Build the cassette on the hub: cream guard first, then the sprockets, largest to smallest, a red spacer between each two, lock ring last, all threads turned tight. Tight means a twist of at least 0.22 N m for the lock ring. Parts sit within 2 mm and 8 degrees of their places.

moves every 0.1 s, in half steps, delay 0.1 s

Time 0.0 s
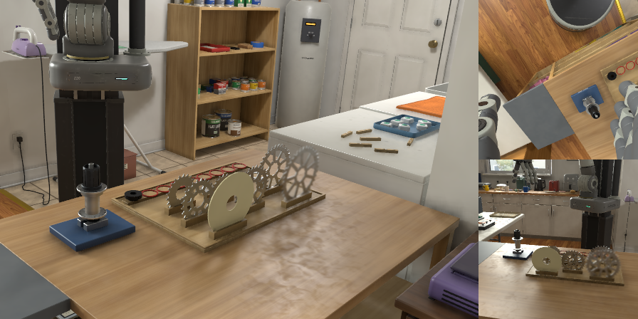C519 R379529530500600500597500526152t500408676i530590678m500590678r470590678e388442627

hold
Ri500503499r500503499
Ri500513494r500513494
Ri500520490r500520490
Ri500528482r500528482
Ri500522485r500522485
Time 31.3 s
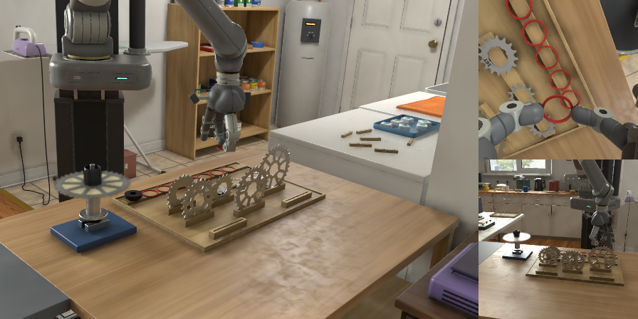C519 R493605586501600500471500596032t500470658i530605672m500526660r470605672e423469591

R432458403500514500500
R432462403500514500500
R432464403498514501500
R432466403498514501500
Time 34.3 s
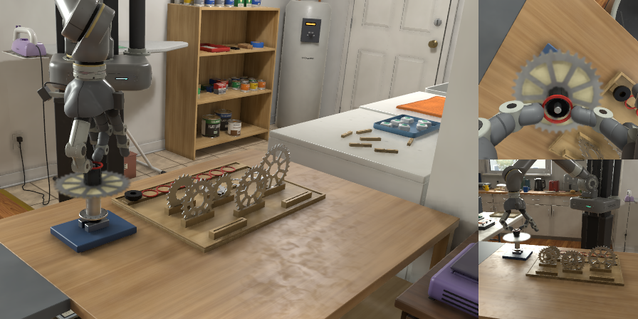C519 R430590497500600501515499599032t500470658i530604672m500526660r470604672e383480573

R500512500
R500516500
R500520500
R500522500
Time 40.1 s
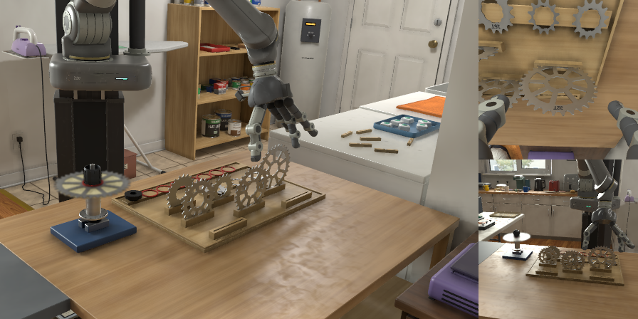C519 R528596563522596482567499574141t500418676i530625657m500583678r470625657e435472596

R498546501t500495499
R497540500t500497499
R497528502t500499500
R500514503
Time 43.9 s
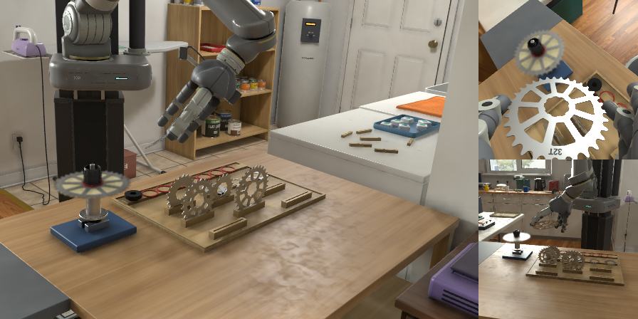C519 R465577521439574471483524596127t500421677i530599675m500572678r470599675e438478593

R394508428501468550500
R395518430501468550500
R400530433500468549500e511534480
R422542447500474542500e513542476
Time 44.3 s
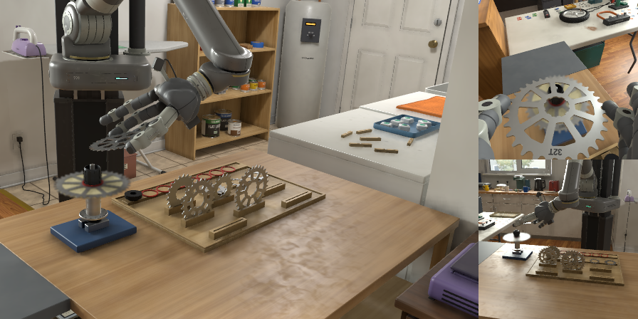C519 R442579505425549455454510588127t500421677i530599675m500572678r470599675e440482591

R443548464500480532500
R469538480501488519500
R488526494500494507500
R499512498
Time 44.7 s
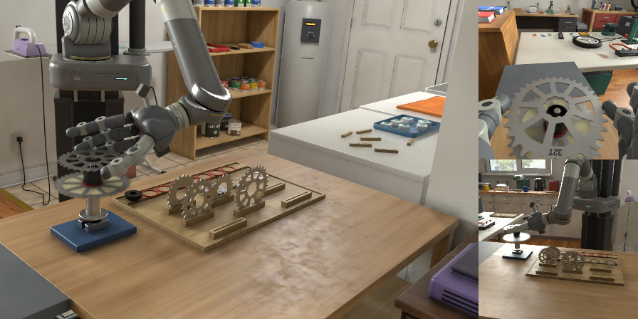C519 R432587498423534446443499582127t500421677i530599675m500572678r470599675e443490586

hold
hold
hold
hold
hold
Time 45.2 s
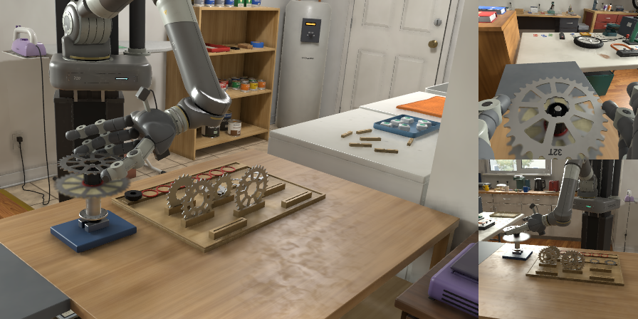C519 R432588498423534446442500582127t500421677i530599675m500572678r470599675e443491586

R500500503
hold
hold
R500498500
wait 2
R500500500
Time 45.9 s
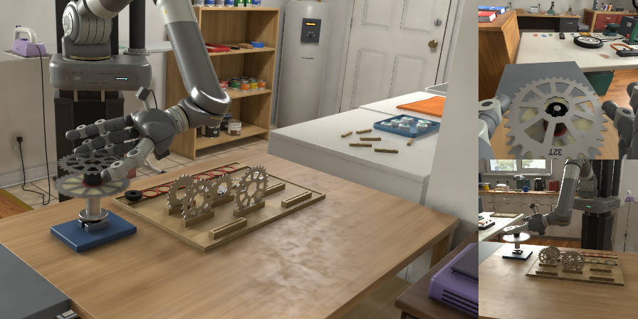C519 R432588498423534446442500582127t500421677i530599675m500572678r470599675e443491586

R500502500
R498504501
R498508501500498500500
R498510501
R500510500
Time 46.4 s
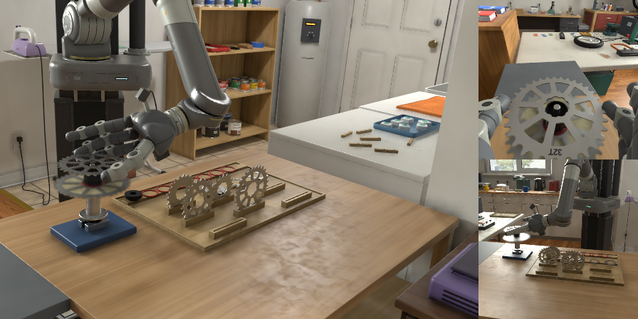C519 R432589498423534445442499581127t500421677i530599675m500572678r470599675e443491586

R500510500
R500510500
R500510500
R500510500
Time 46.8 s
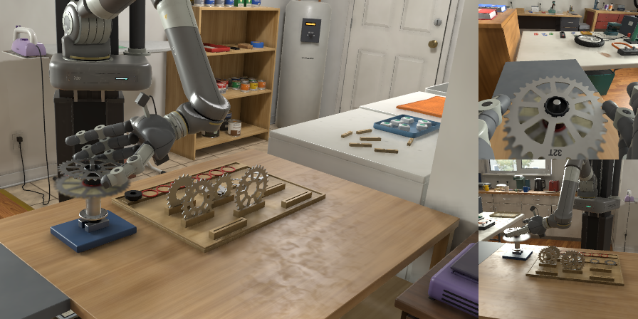C519 R432592498424534445442499581127t500421677i530599675m500572678r470599675e444493585

R500510500
R500510500
R500512500
R500512500
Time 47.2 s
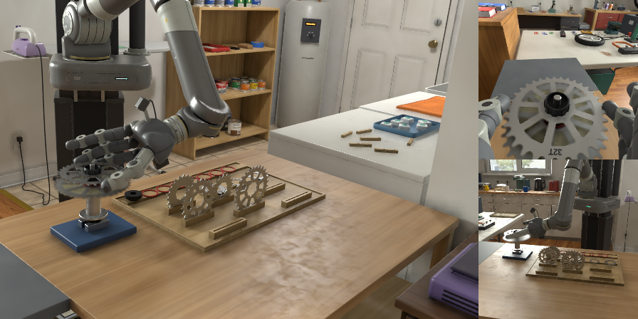C519 R432594498424534445442499581127t500421677i530599675m500572678r470599675e444495585

R500508500
hold
hold
hold
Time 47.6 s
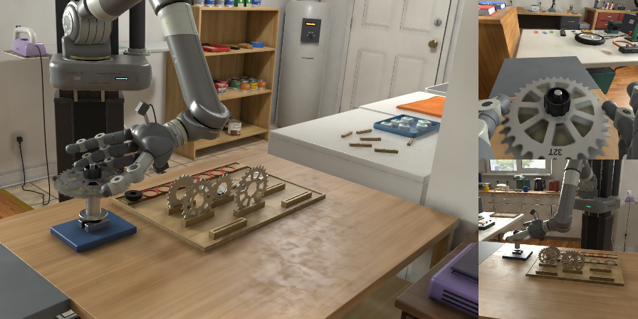C519 R432596498424534445442499581127t500421677i530599675m500572678r470599675e445496584

R500500500t500506501m500491501
Rt500499500m500500501
Rt500498500m500501500
R498498501t500497500m500502500
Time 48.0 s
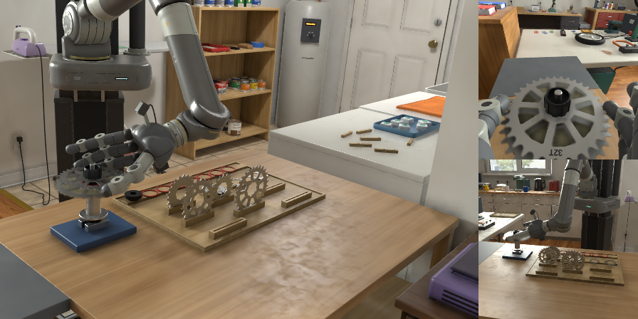C519 R432596498424534445441499581130t500420677i530599675m500574678r470599675e445496584

R498494501t500496501m500503500
R500492500t500494500i500508495m500510500r500508495
Ri500514491r500514491
R500498500t500498499i500519487r500519487
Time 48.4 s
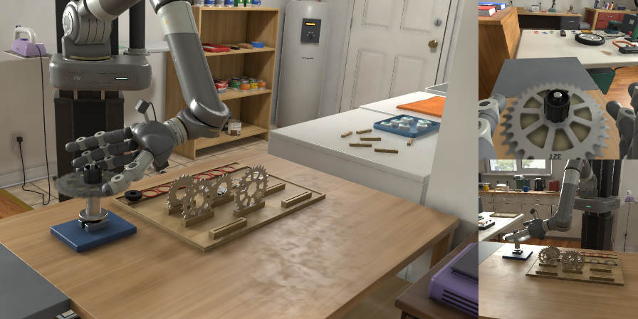C519 R432595498424534445441500581142t500415677i530603673m500581678r470603673e445495585

Ri500515489m500502500r500515489
Ri500512491r500512491
R500498500t500502500i500508493m500496500r500508493
R500488500t500510500m500489500
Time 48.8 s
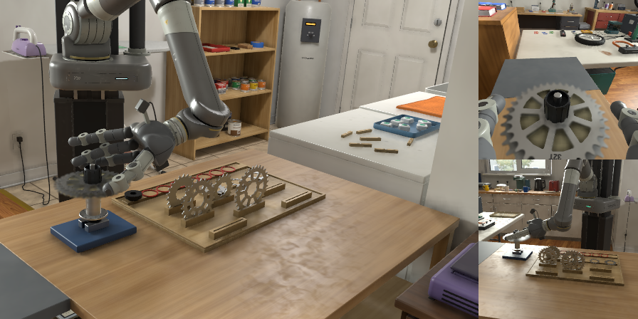C519 R432595498424534445441499581147t500414676i530622660m500585678r470622660e445495585

R502476503502500499500t500511500m500489500
R508462514504500495500t500509499m500489499
R517454527506502491500t500506499m500489499
R532460549509504484500t500505500m500489500e476444522
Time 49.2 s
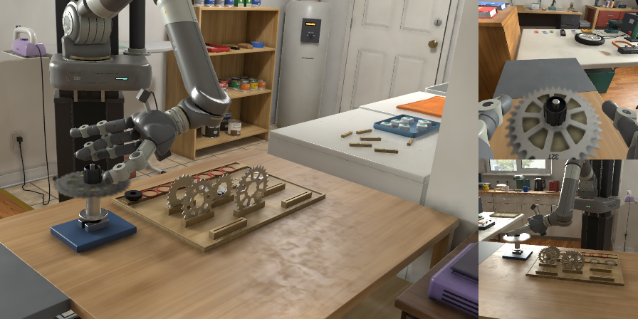C519 R433589500425537446441499581122t500425676i530620661m500571678r470620661e443490587

R547474567512504479500t500506500m500488500e474446523
R552490578514502478500t500508500m500487500
R556504583516502477500t500509500m500488500
R556512583516504477500t500509500m500488499
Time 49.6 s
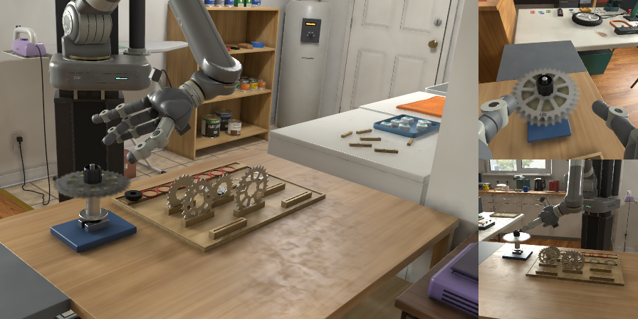C519 R444584515431553451443501582101t500431676i530619662m500556678r470619662e438479592

R556514580517504476500t500509500m500488493
R556518583516504474500t500509500m500488489
R556518583516504474500t500509500m500487484
R556522583517504476500t500510500m500496493
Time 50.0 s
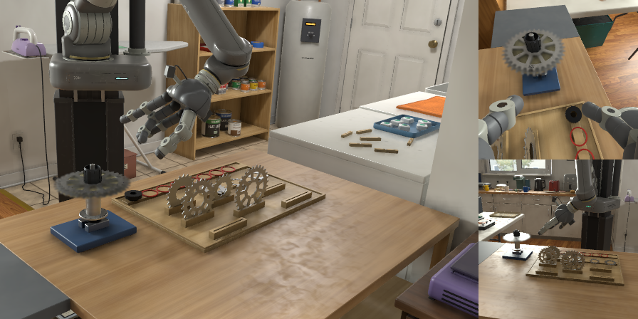C519 R456588534441570459445502583075t500441676i530619662m500540670r470619662e435472596

R554524582517504476500t500510499m500496493
R554526582516504474500t500511493e482492495
R553526580516504474500t500512488
R553528580516504474500t500512484
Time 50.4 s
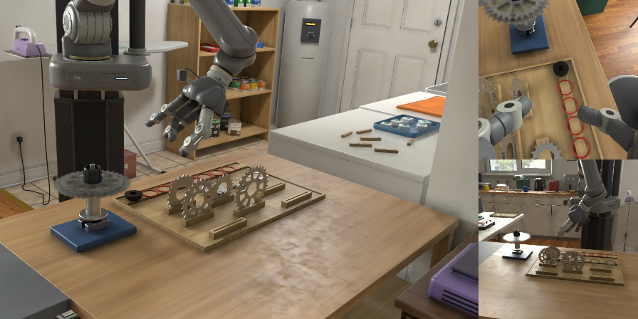C519 R469594552454583469447502585057t500454673i530619662m500534661r470619662e432469597

R553530580517504476500t500509492i500505496m500498499r500505496
R553532580517504476500t500503502i500503498m500494498r500503498
R552536578516502474500t500498502i500505495m500500501r500505495
R552538578516502474500t500500496m500502501
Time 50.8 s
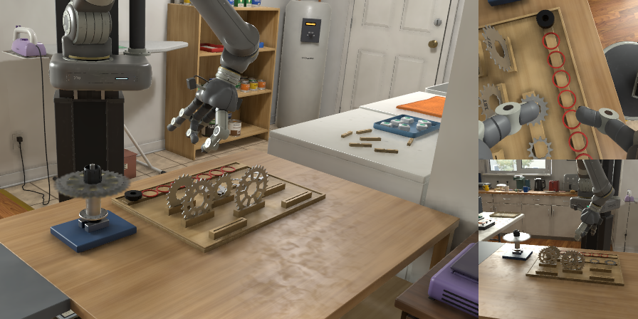C519 R481600570469593480450502587044t500463664i530622660m500531659r470622660e431469597

R552540578516504474500t500500496i500502498m500501500r500502498
R550544575516504474500i500502499m500501500r500502499
R546550573516502474500t500501498m500501500
R541556562517502476500t500501498
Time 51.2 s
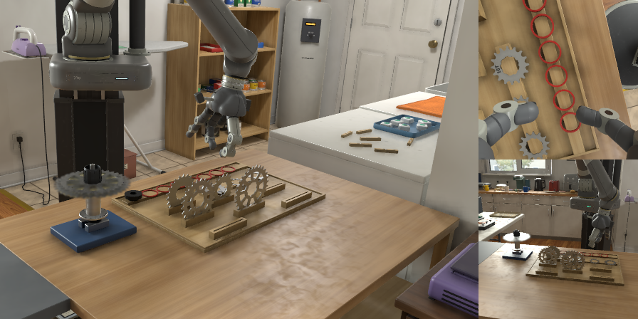C519 R491608585484598490452501588046t500463660i530625657m500532660r470625657e431471595

R532560549515502480500
R521556530509502484500
R510544515505500489500i500502498r500502498
R502528506
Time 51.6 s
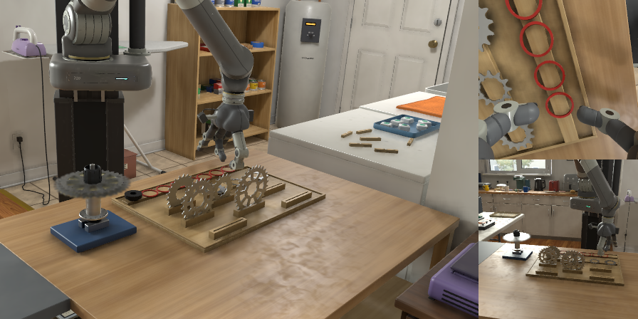C519 R498620596498600499454500589046t500464658i530623659m500533660r470623659e434477590

R500514500502500499500
R500506500
hold
hold
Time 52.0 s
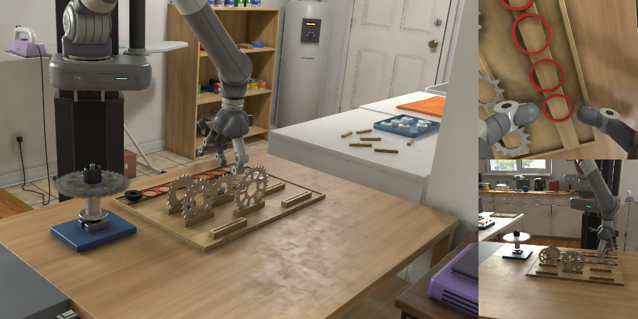C519 R499624597500600500454500589046t500464658i530623659m500533660r470623659e435480589

hold
R499500498t500507500i500502498m500492500r500502498
R497502500t500510500m500488500
Rt500511500m500488500
Rt500502499m500499499
Rt500502498i500500499m500497498r500500499
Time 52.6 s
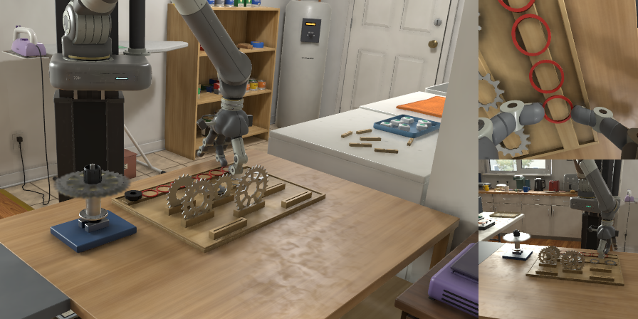C519 R499624597500600500454500589032t500471659i530622660m500526661r470622660e435480589

Ri500497503r500497503
R500500500i500495504r500495504
R500496500i500496503r500496503
R499484498i500496503r500496503
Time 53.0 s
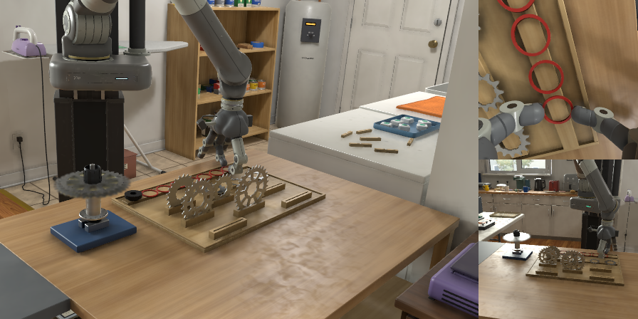C519 R498624597500600500454500589032t500471658i530617664m500526660r470617664e435480589

R495470493500502500500i500495504r500495504
R486454480500506500500
R473438461500510500500
R458432437500514500500i500500499r500499500
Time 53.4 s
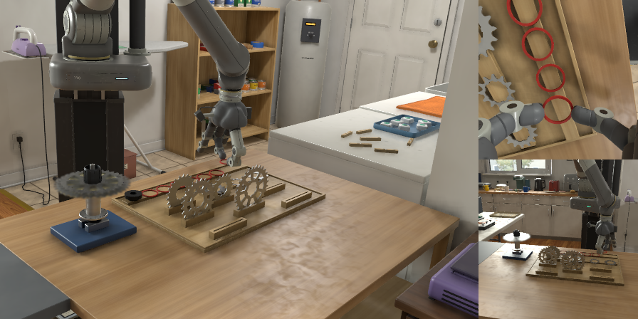C519 R497616594500600500456500590032t500471658i530612667m500526660r470612667e431476589

R444436420500516500500
R437444410501516502500
R436450405501518502500
R434456402500518500500
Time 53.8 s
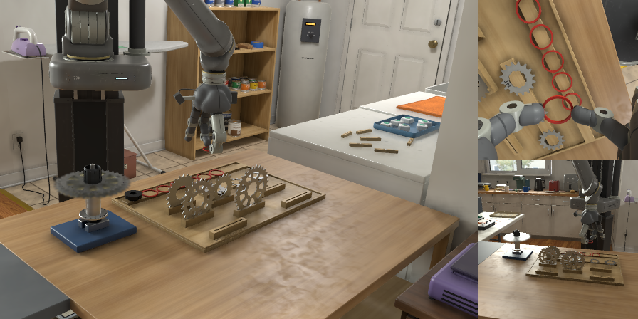C519 R484603576500600500467500594032t500471658i530608670m500526660r470607671e415467589

R431458402500518500500
R433460400500518500500
R433462400500518500500
R433464400498518501500
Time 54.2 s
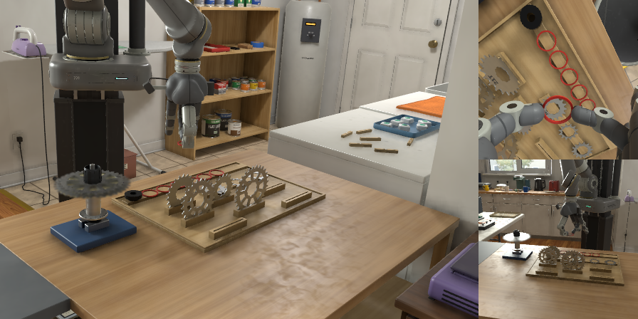C519 R469594554501600500481500598032t500471658i530607671m500526660r470606671e401463589

R431466402500518503500
R432470399501516502500
R431474397500516500500
R429476398498518501500
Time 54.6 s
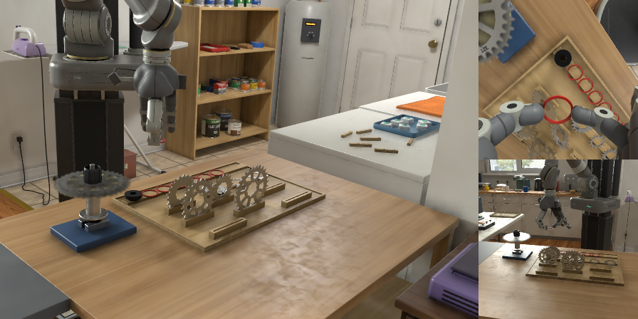C519 R454586532500600501493499600032t500471658i530607671m500526660r470606671e392464587

R430476400498518501500
R432484399498518501500
R432496399500518500500e478540464
R439510413500516500500e481544462
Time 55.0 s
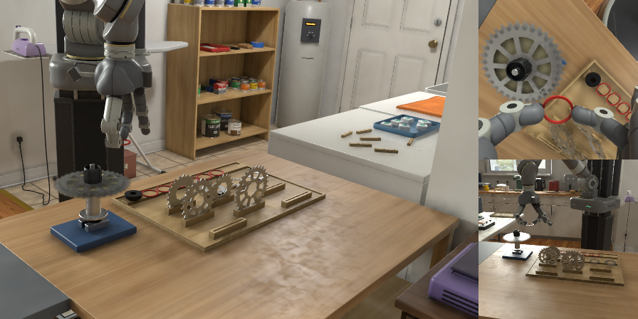C519 R439582510500600501507499600032t500471658i530607671m500526660r470606671e387469582

R454526434498512501500
R474530459497508502500
R490524482
R498514497
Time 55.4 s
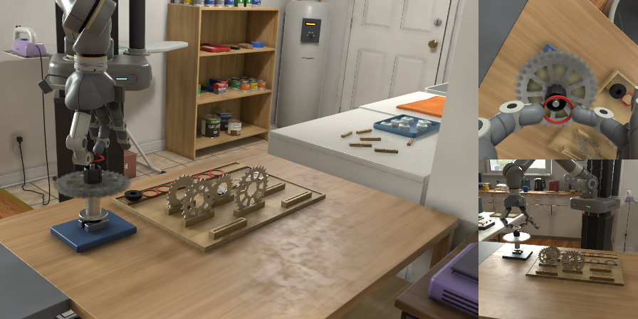C519 R430587497500600501515499599032t500471658i530607671m500526660r470606671e384478574

R500506500499500498500
hold
hold
hold
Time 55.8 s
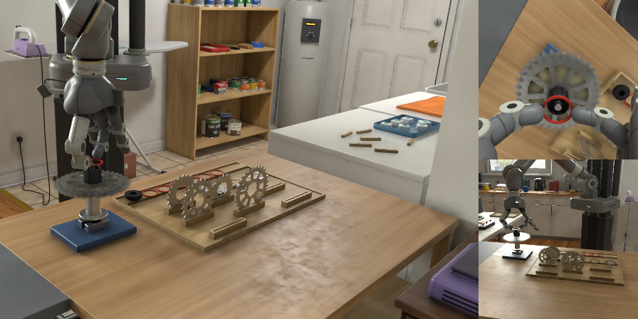C519 R430588497500600500515500599032t500471658i530607671m500526660r470606671e384479574

hold
R500502500502500499500
R498506501
R498510501503500500500
R500512500
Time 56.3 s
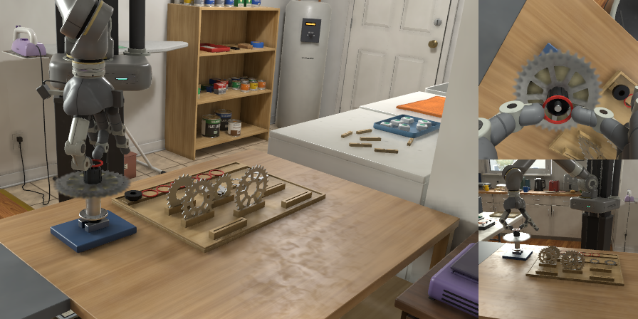C519 R430589497501600501515499599032t500471658i530607671m500526660r470606671e383479573

R500512500
R500512500
R500514500
R500520500
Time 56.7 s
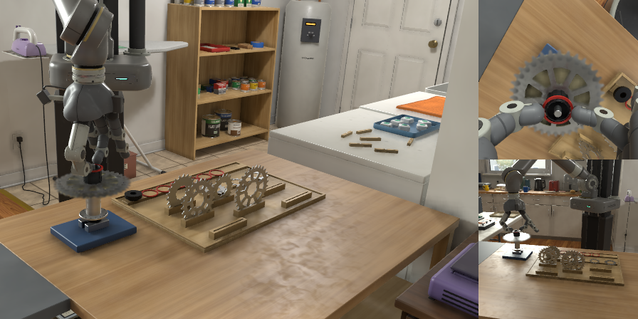C519 R430592497500600502515498599032t500471658i530607671m500526660r470606671e384481572

R500524500
R500522500
R501516502
R501508502
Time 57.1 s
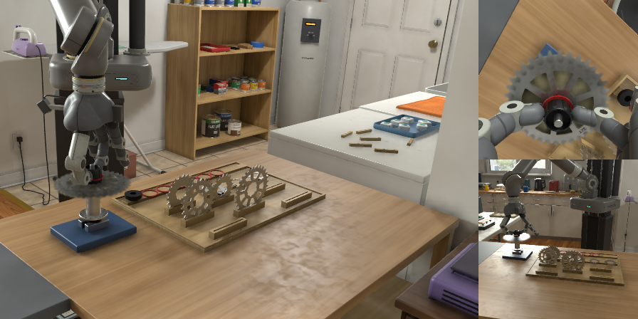C519 R430597497500600502515498599032t500471658i530607671m500526660r470606671e384483571

R500502500
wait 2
R500502500t500501500i500505497r500505496
Ri500502499m500499500r500502499
R500502500t500499500i500499500m500501500r500501500
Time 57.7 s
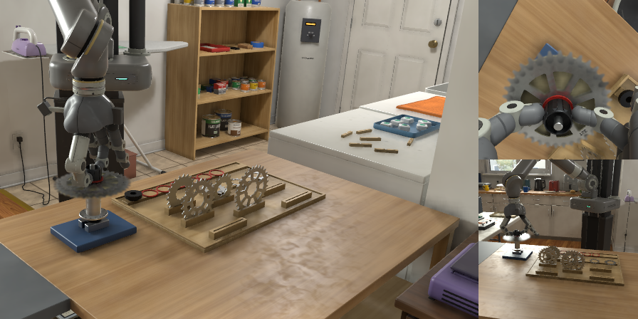C519 R430597497500600502515498599032t500471658i530608670m500526660r470606671e384483570

Rt500498500i500498501m500503500
R500490500t500496500i500499501m500504500
R501476502t500495500m500505500r500499501
R504454502499502498500t500495500i500508494m500505500r500509494
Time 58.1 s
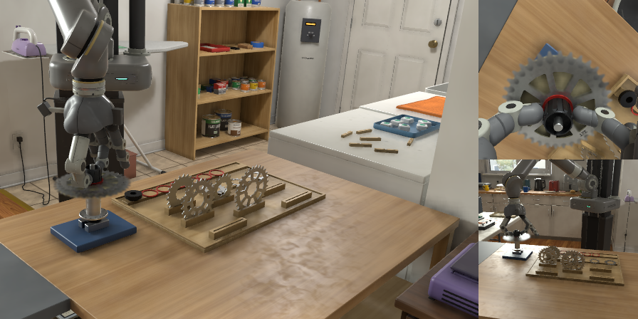C519 R430598497500600502515498599035t500470658i530607670m500528660r470606671e384483570

R513438505499504498500i500511492r500512491
R537430515499508496500r500513490
R565434527498514494500i500510492r500509492
R591450539497520492500i500507494r500509492
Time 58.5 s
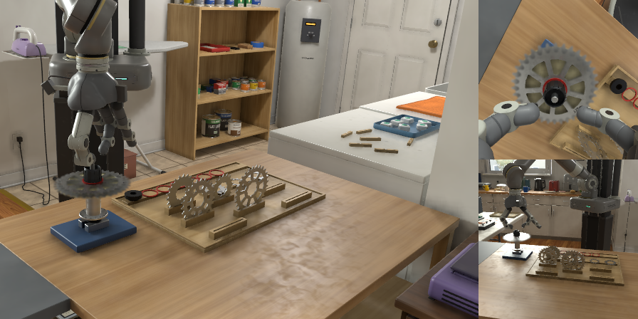C519 R434585498503600501519499598045t500465658i530617663m500533660r470614666e385477575

R608466547496522491500r500509492
R618478550495522489500r500508494
R618486550495522489500r500507494
R618492550496520491500i500501499
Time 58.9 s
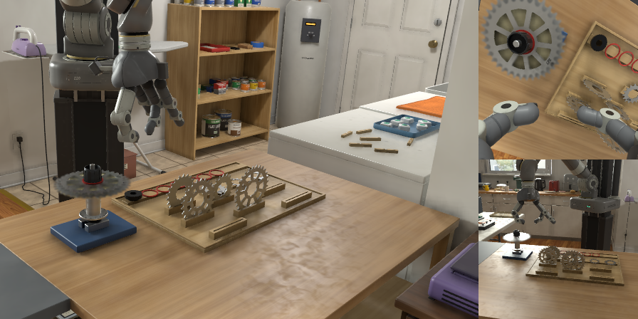C519 R457576508509600497534500594046t500464658i530624658m500533660r470620661e392470581

R619498551496520491500
R619502551495522489500
R616506551495522489500
R615514549495520489500i500502498e556506510
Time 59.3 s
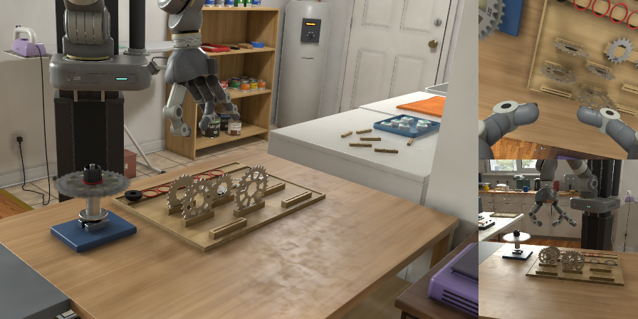C519 R480576517514599492547500588046t500464658i530623658m500533660r470625657e404469584

R614524548495520489500e559512508
R599538543495520489500e561518506
R578548536494518492500
R549544522495510493500
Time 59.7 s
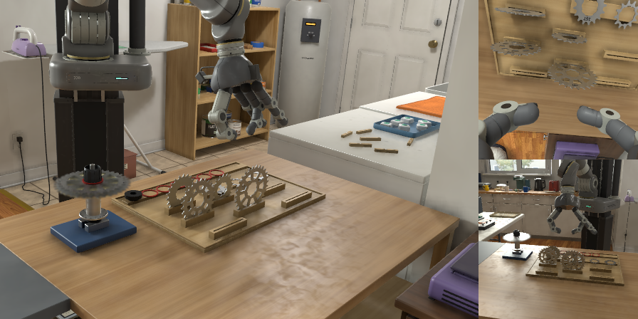C519 R507581529520597485563499578046t500464658i530623659m500534660r470625657e418471586

R521532510498504497500
R504518502500502497500
hold
hold
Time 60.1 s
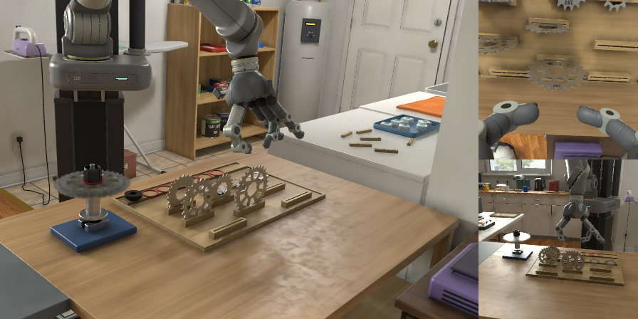C519 R514588532522596482567499574046t500464658i530623659m500534660r470625657e424474586

hold
R497506500t500496507m500509513
R497514500t500486517m500513517
R496524501t500478517m500523515
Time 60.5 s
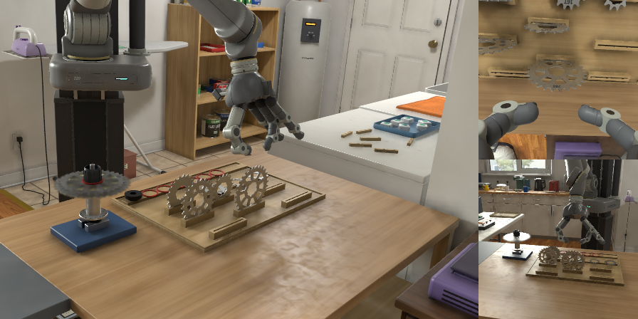C519 R514589532522596482567498574053t500462661i530623659m500539667r470625657e423474586

R497532502497500500500t500474511m500525507
R497536502t500472504m500528502
R497536502t500479500
R496542501t500486499
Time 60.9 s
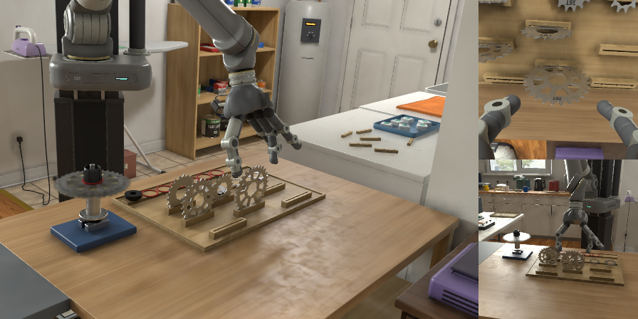C519 R514596532522596481567499574115t500431677i530623659m500569678r470625657e425476585

R497548502t500493500m500504500
R498550504t500496500
R498544501
R498532501
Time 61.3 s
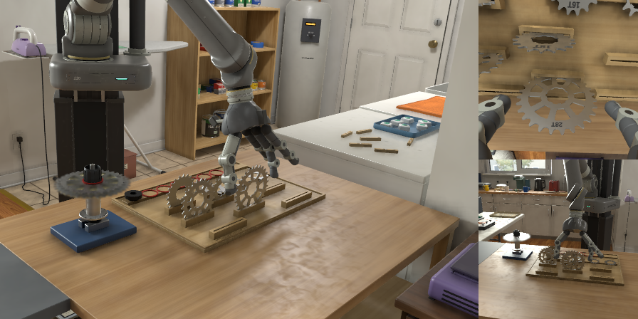C519 R513606533522596481567499574131t500422676i530623659m500576678r470625657e427480583

R500518500
R498508501
hold
hold
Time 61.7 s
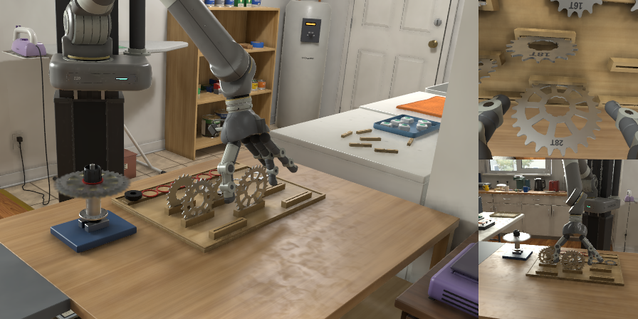C519 R513610533522596481567499574132t500421676i530623659m500576678r470625657e429483582

hold
hold
R498498501
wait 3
Rt500510500i500502498m500492500
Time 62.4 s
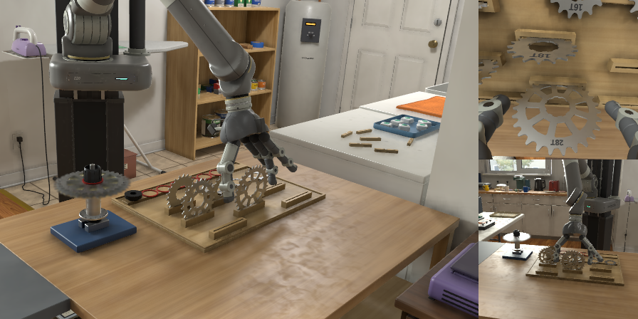C519 R513610533522596481567499574132t500421676i530623659m500576678r470625657e429482582

R498500501t500514500m500488500
Rm500488500
Rm500495500
Rt500495501i500502498
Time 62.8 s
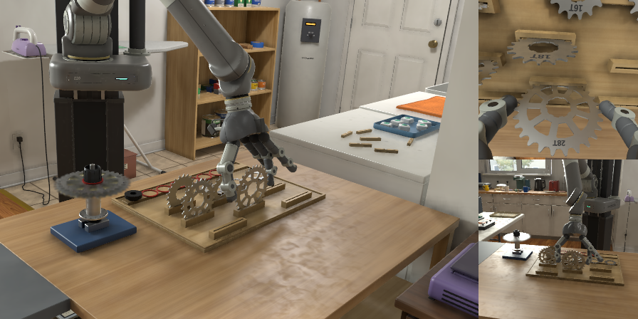C519 R512610533522596481567499574113t500431676i530622659m500568678r470625657e429482582

Rt500499501i500499500m500490501r500497502
Rt500504501i500495504m500484501r500493506
Rt500508501i500493506r500493506
Rt500514500i500494505m500484500r500492506
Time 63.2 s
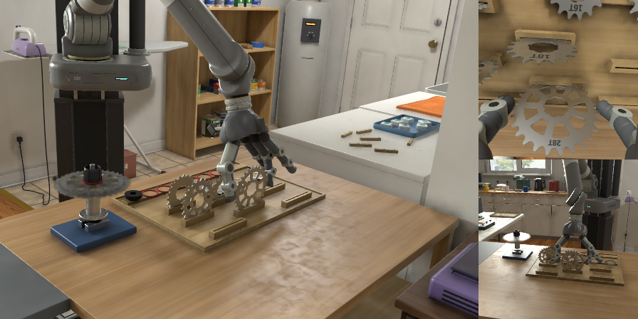C519 R512610533522596481567499574112t500428677i530616664m500564678r470621661e429482582

Ri500495503r500492506
Ri500495503r500492506
R500498500499500498500t500511501m500483500r500492505
R498492501498500497500t500510501i500501499r500492505
